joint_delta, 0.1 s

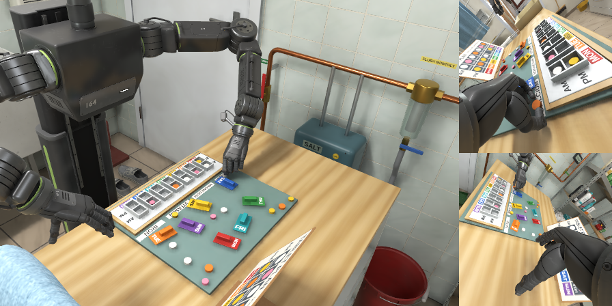R joints 118 81 -118 102 120 -61 -46, 465 -344 160, 0 0 -100, 50 87 0, 81, tips 13 -10 103, 18 89 104, 3 90 105, -11 90 102, -24 88 86. L joints 94 56 -120 109 107 -31 -38, 456 156 11, 0 0 -100, -26 97 0, 12, tips 15 -22 90, 14 -57 91, 5 -37 62, -8 -34 56, -18 -33 50. Torso joints 697. Base. Camera 967 -589 699, -47 68 -57, 80 60 5

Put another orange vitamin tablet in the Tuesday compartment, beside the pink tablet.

Rt500500500r500500500 L502500498502496502509493t500495500i501505500m500500500r500500500l501500499 B500500500
